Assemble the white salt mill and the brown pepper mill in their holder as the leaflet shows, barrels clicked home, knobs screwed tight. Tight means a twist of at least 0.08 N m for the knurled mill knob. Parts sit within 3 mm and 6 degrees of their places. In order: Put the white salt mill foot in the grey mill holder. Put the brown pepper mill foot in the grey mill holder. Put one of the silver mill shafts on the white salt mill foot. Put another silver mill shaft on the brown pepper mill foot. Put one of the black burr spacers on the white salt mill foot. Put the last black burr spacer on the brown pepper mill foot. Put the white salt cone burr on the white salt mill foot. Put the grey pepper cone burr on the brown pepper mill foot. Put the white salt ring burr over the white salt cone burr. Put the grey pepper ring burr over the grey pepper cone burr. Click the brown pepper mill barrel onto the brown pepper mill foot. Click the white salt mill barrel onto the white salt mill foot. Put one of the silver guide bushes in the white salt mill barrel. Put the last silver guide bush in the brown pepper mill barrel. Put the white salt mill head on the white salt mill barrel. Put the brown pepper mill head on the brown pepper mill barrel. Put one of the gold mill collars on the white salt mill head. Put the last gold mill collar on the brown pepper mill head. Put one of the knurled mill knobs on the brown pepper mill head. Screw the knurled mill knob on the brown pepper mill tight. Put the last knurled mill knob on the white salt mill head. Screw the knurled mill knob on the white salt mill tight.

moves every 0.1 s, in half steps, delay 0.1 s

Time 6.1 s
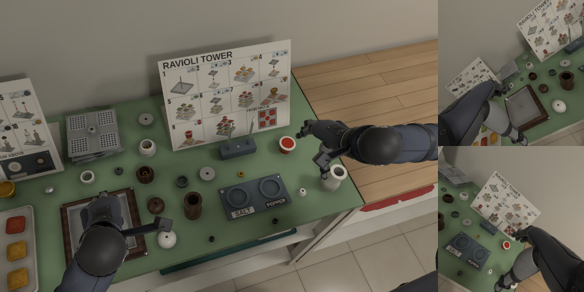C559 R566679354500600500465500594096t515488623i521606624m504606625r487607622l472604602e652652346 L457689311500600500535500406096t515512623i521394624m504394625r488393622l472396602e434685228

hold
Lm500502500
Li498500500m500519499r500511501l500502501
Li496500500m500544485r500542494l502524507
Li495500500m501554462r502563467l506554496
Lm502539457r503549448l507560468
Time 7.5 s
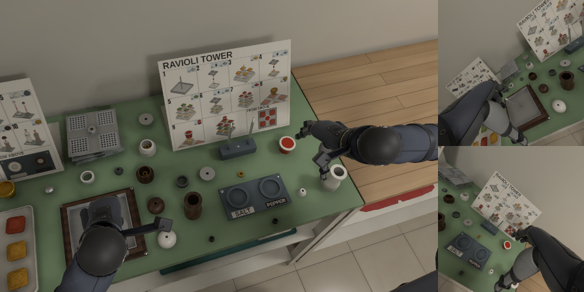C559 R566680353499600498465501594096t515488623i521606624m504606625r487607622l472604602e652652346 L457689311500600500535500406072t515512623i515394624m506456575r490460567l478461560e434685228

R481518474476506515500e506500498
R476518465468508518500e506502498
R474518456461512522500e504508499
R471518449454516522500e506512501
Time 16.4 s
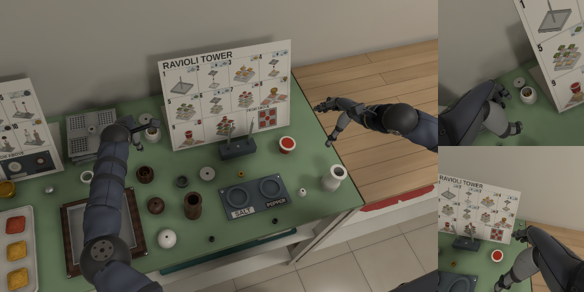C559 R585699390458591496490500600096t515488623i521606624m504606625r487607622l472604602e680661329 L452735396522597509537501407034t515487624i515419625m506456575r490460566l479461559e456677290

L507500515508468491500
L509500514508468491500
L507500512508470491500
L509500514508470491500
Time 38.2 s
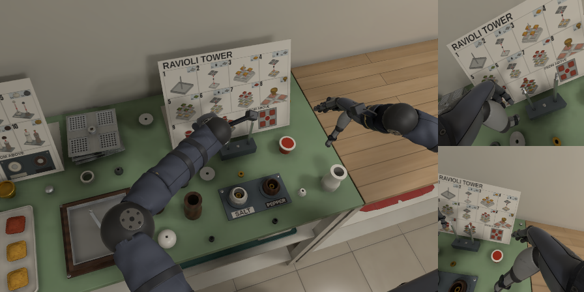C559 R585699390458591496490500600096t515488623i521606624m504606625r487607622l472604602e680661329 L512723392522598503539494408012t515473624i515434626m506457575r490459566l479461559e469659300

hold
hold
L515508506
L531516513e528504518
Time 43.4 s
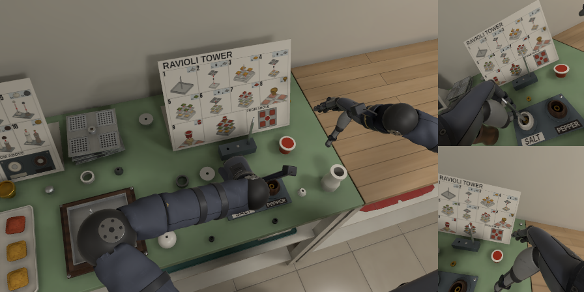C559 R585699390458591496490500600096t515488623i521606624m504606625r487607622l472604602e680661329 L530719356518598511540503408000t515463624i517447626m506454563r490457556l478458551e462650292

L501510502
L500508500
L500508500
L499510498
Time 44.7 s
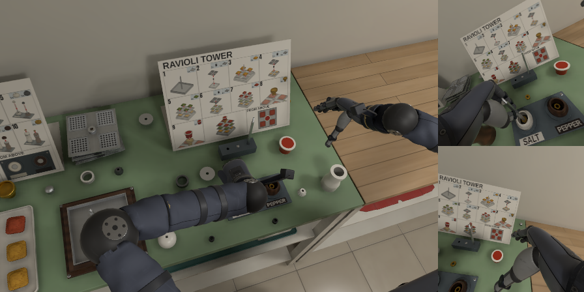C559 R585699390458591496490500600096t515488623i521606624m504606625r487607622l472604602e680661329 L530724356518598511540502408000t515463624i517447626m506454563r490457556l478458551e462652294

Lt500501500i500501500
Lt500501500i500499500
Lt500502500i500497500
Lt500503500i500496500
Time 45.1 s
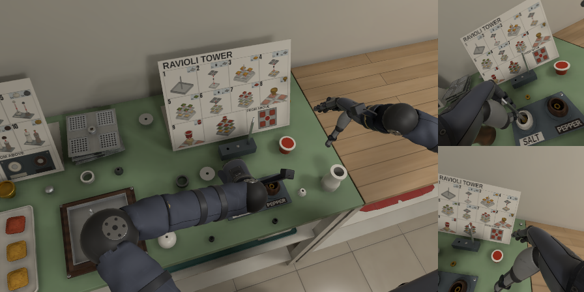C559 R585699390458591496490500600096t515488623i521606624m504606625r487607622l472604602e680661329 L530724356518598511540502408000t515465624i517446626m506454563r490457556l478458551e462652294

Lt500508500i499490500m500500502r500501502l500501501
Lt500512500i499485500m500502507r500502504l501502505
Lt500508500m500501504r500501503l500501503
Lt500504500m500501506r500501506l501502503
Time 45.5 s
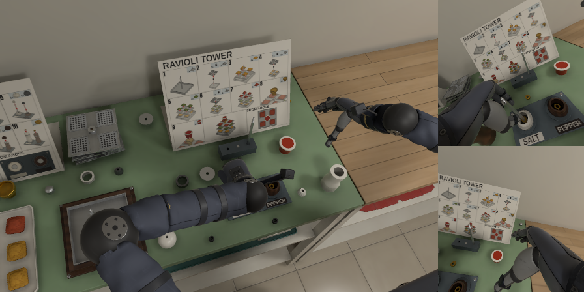C559 R585699390458591496490500600096t515488623i521606624m504606625r487607622l472604602e680661329 L530724356518598511540502408015t515475624i516433626m507456567r490459559l478460554e462652294

Lt500501500m500500505r500501505l501502503
Lm500500505r500501505l501501503
Lr500500502
L496496498m500500502r500500501l500500502
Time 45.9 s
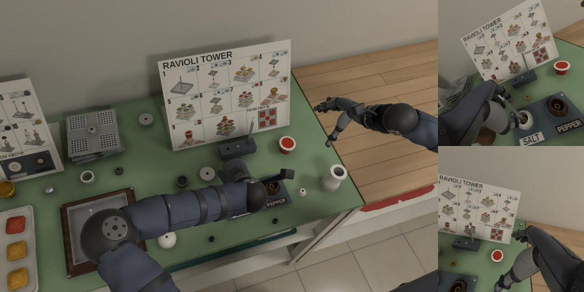C559 R585699390458591496490500600096t515488623i521606624m504606625r487607622l472604602e680661329 L530724356518598511540502408019t515477624i516429626m507456573r490460565l479461558e462652294

L488492495r500500501
L480484491
L474478488
L469472487
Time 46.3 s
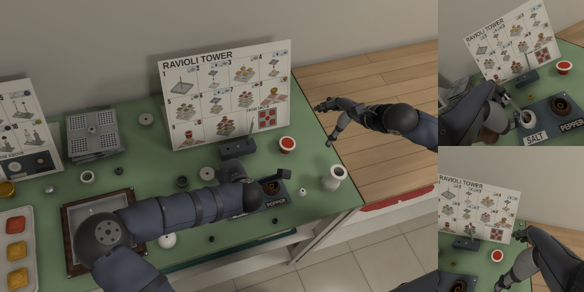C559 R585699390458591496490500600096t515488623i521606624m504606625r487607622l472604602e680661329 L527722355518598511540503408019t515477624i516429626m507456574r490460566l478461559e460651291

L465466485
L467466485
L471468487e479478468
L482478491e488482479
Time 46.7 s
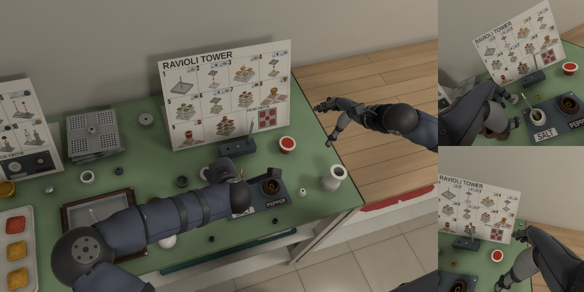C559 R585699390458591496490500600096t515488623i521606624m504606625r487607622l472604602e680661329 L519715352519598511540503408019t515477624i516429626m507456574r490460566l478461559e454648284

L492490496
hold
hold
hold
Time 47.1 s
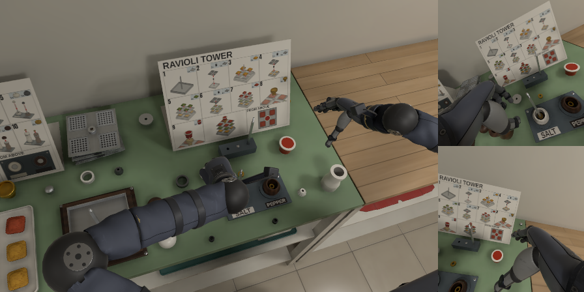C559 R585699390458591496490500600096t515488623i521606624m504606625r487607622l472604602e680661329 L518713351518598511540502408019t515477624i516429626m507456574r490460566l478461559e452646281

Rm500499500
Ri498500500m500485500r500492501l500498501
Ri496500500m500453485r500462496l502480507
Ri495500500m501445465r502438471l505449498
Rm502460454r502448450l507439471
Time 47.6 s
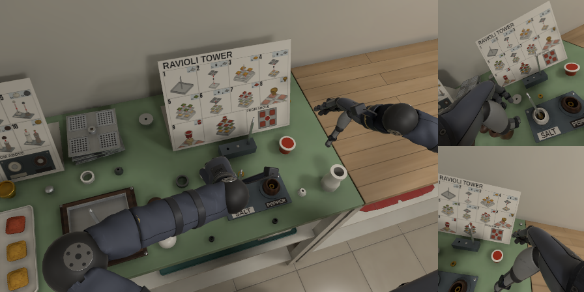C559 R585699390458591496490500600092t515488623i519606624m504584623r487592623l472598605e680661329 L518713351518598511540502408019t515477624i516429626m507456574r490460566l478461559e452646281

Ri498500500m502484466r503476452l505461452
Rm501496484l502487463
Rm501499495l500501486
Rr500500498l501500498
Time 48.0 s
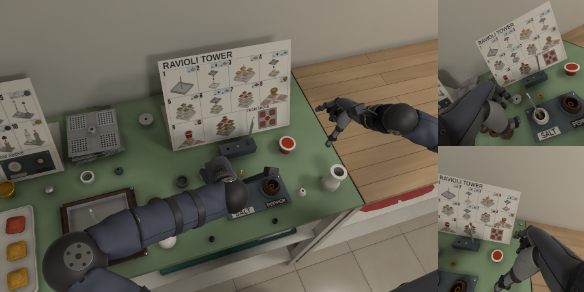C559 R585699390458591496490500600072t515488623i515605624m506544576r490540568l479538564e680661329 L518713351518598511540502408019t515477624i516429626m507456574r490460566l478461559e452646281

R491504502499498498500t500508501i500492501m500500499l500501497
R476514509499496496500t500512502i500489502
R458526519499492493500t500513501i500488501
R442536527499490493500t500512500i500487500
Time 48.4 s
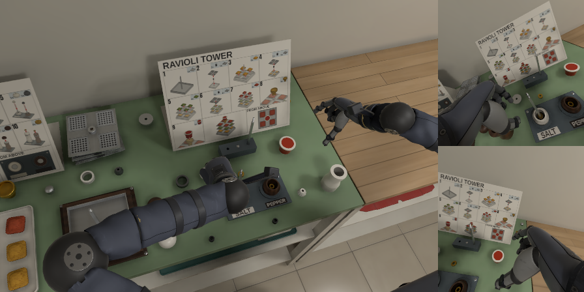C559 R583700390459591495489500599060t515495624i515598625m506544574r490540566l478539560e678661331 L518713351518598511540503408019t515477624i516429626m507456574r490460566l478461559e452646281

R430544532500488490500t500510500i500489500e434494552
R421548534500486487500t500511500i500489500 L500500500
R419548533500486487500t500511500i500488500
R421548534500488487500t500510500i500488500
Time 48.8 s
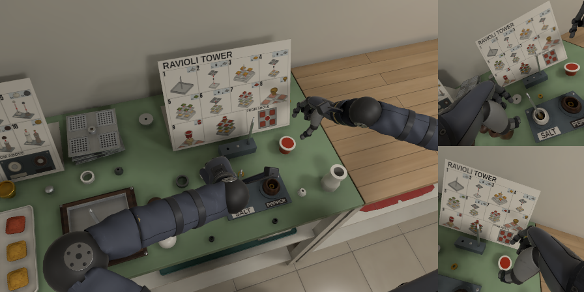C559 R569709397467594491480502598039t515509625i515583626m506544574r490540566l478539560e663660342 L518713351518598511540502408019t515477624i516429626m507456574r490460566l478461559e452646281

R430544532501488489500t500509500i500488500
R439538527501490492500t500509500i500495500
R452528521501492492500t500505500i500497500
R463522515501494494500t501509498i501488497m500500499r500500499l501500499
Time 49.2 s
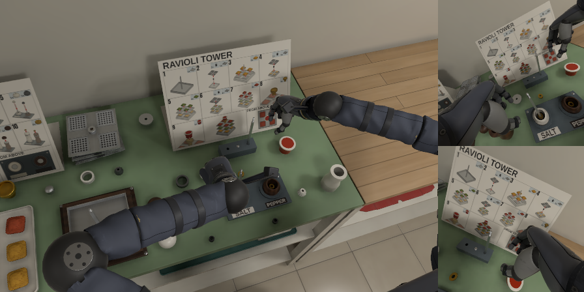C559 R554719403476596488471505596020t515521625i516569626m506544574r490540566l478539560e645663350 L518713351518598511540502408019t515477624i516429626m507456574r490460566l478461559e452646281

R476514509500496497500t500503500i500497500m500499500l501500500
Rt500509498i500492498m500500499
Rt501520494i502484494m500500497r500500497l500500498
Rt499499501i499504501m500500501r500500501l500500501
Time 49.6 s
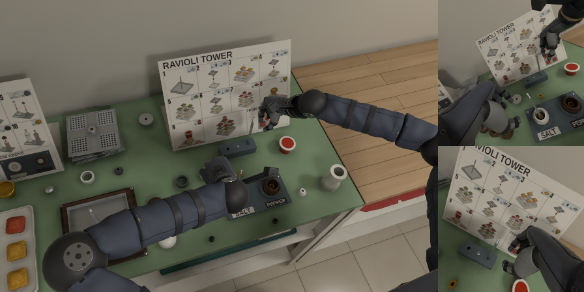C559 R548723406480597487468506594009t516529624i516563625m506543574r490540566l479539559e638664352 L518713351518598511540502408019t515477624i516429626m507456574r490460566l478461559e452646281

Rt499492502m500500502r500500501l500500501
hold
R497502500
R483508496i500501500e483494504
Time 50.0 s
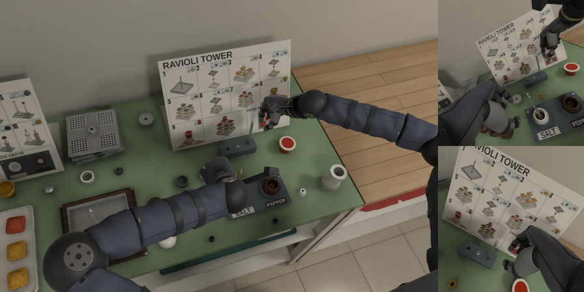C559 R549722406479597487468506595011t515529624i515565625m506544574r490540566l479539560e639664352 L518713351518598511540502408019t515477624i516429626m507456574r490460566l478461559e452646281

R470516491e475500505
R466516490502500499500
R466514490
R471506490
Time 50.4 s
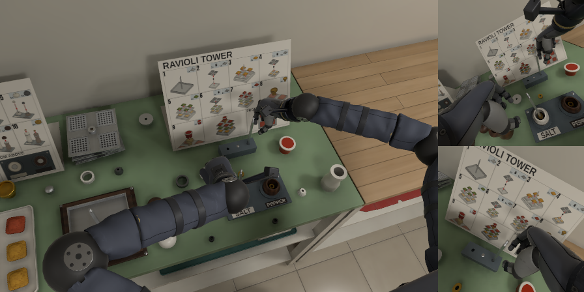C559 R544725404480597487468506595012t515527624i515566625m506544575r490540566l479539560e634665353 L518713351518598511540502408019t515477624i516429626m507456574r490460566l478461559e452646281

R479502494
R489500496
hold
hold
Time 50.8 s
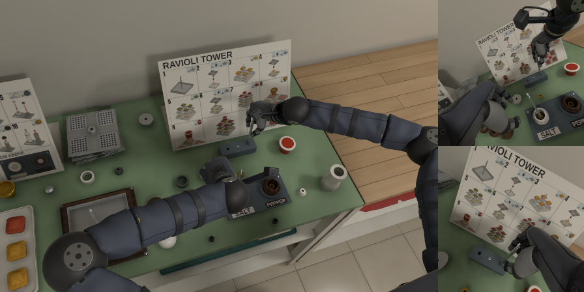C559 R539726403480597487468506595012t515527624i515566625m506544575r490540566l479539560e630665354 L518713351518598511540502408019t515477624i516429626m507456574r490460566l478461559e452646281

Rt500504500i500496500
Rt500505500i500495500
Ri500495500
Rt500504500i500494500
Rt500504500i501495500
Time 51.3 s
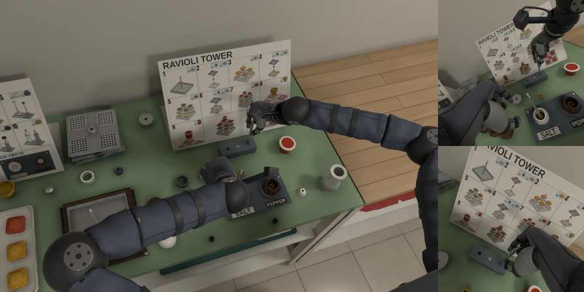C559 R539726403480597487468506595006t515532624i515562626m506544575r490540566l479539560e630665354 L518713351518598511540502408019t515477624i516429626m507456574r490460566l478461559e452646281

Rt500504500i501494500
Rt500504500i501494500
Rt500504500i501494500
Rt500501500i500497499
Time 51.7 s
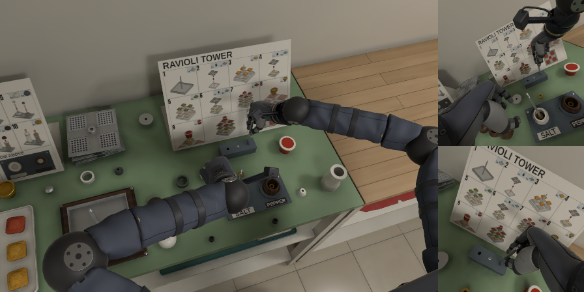C559 R539726403480597487468506595000t515536624i516555626m506544575r490540566l479539560e630665354 L518713351518598511540502408019t515477624i516429626m507456574r490460566l478461559e452646281

Rt501504499i501494498m500500499l500500499
Rt501510496i501492496m500500497r500500497l500500497
Rt501513496i501493497
R500498500i501494497m500500497r500500497l501500497
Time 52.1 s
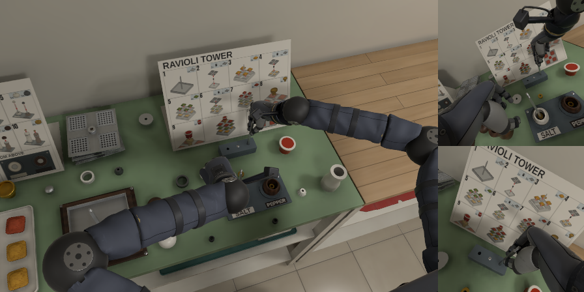C559 R539726403480597488468506595000t515534625i517551625m506544573r490540565l479539558e630665354 L518713351518598511540502408019t515477624i516429626m507456574r490460566l478461559e452646281

R500486500t501512496i501495497m500500497r500500497l501501498
R500472500m500500497r500500497l501501498
R500456500
R503448497t502512496m500500497r500500497l500500498
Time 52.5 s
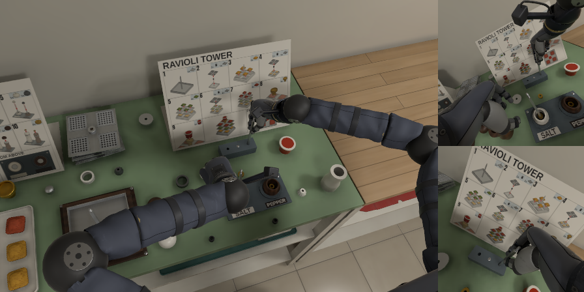C559 R539723403480597487468506595000t514535625i517550625m506544569r490540561l479540555e630664354 L518713351518598511540502408019t515477624i516429626m507456574r490460566l478461559e452646281

R512452477501492502500e526472494
R520462452501484502500m500500497r500501497l500500498
R532478429503476500500
R540492413503472500500t503512497m500500497l500501498
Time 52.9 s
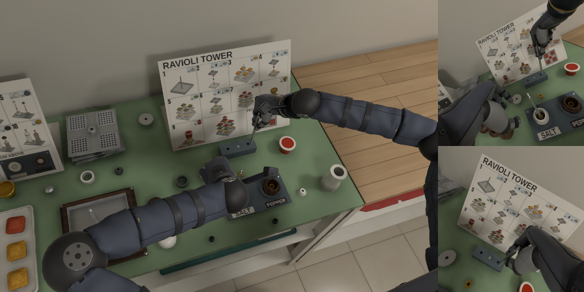C559 R541714398480597487463505593000t514535624i517550625m506544566r490540558l479540553e636659352 L518713351519598511540502408019t515477624i516429626m507456574r490460566l478461559e452646281

R542496406503470500500m500501498r499501499e576496476
R540496407503468500500e568498475
R537498413501470502500e562504475
R532502422501474502500i501495498m500501499r500502499l500501500e555504476
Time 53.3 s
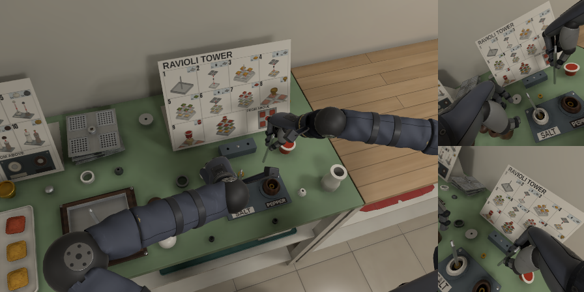C559 R550712379483598486444502583000t515535625i517550625m506545563r490541557l478541551e651659348 L518713351519598511540502408019t515477624i516429626m507456574r490460566l478461559e452646281

R525514443501480502500
R516526463500488500500
R508532481500494500500
R502530493
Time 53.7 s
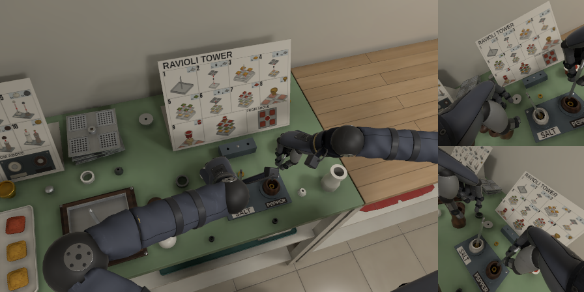C559 R556715366484598485432500574000t515535625i517551625m506545562r490543556l478542551e660661344 L518713351518598511540502408019t515477624i516429626m507456574r490460566l478461559e452646281

R500518500
hold
hold
hold
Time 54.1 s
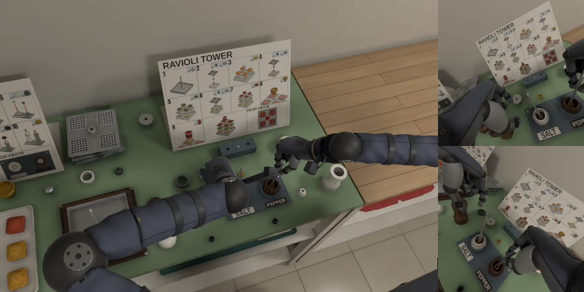C559 R556719365484598485432500573000t515535625i517551625m506545562r490543556l478542551e660663344 L518713351518598511540502408019t515477624i516429626m507456574r490460566l478461559e452646281

R500500500497500497500
R498502501496500495500
hold
R500500500499500498500
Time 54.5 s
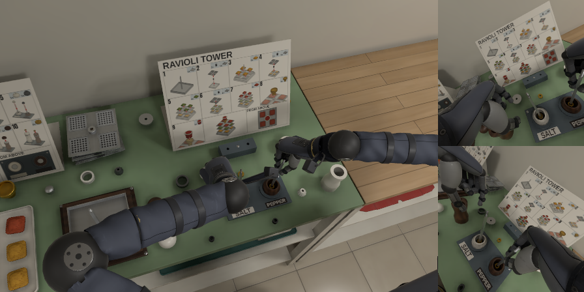C559 R556719365486598484432502573000t515535625i517551625m506545562r490543556l478542551e660662344 L518713351518598511540502408019t515477624i516429626m507456574r490460566l478461559e452646281

hold
hold
R500504500t503513496i500496498
R500508500
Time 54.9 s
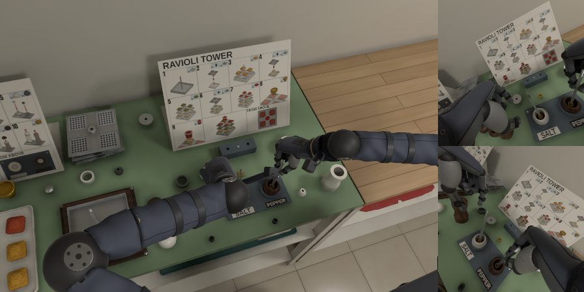C559 R556719365486598483432503573000t515535625i517551625m506545562r490543556l478542551e659662344 L518713351518598511540502408019t515477624i516429626m507456574r490460566l478461559e452646281

R500508500
R500508500
R500510500
R500512500
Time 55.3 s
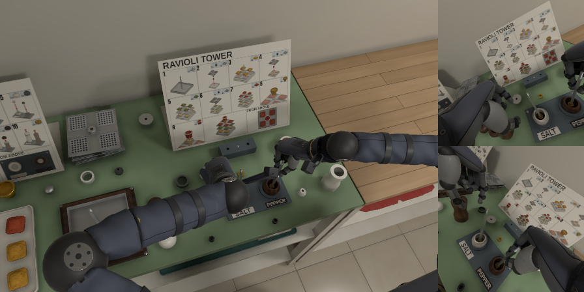C559 R556721365486598483432503573000t515535625i517551625m506545562r490543556l478542551e659663344 L518713351518598511540502408019t515477624i516429626m507456574r490460566l478461559e452646281

R502514499
R502516499
R502514499
hold
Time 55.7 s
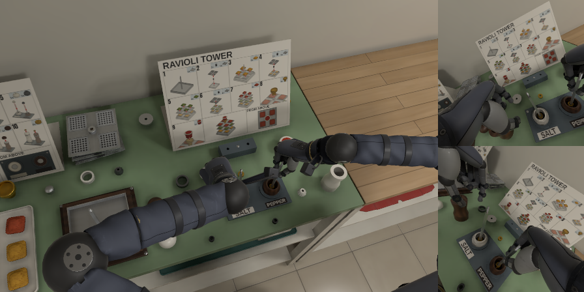C559 R556723365486598483432503573000t516535625i517551625m506545562r490543556l478542551e659664345 L518713351518598511540503408019t515477624i516429626m507456574r490460566l478461559e452646281

hold
R500498500
R500492500
R498488501
